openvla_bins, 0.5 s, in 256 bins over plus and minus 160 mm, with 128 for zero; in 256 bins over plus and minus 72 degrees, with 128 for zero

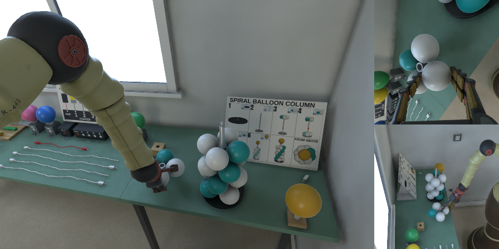R -117 221 937, 3 32 95, 24 92 -32, 78. Camera 822, -10 -79 -60

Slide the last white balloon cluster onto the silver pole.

135 44 98 130 145 141 136
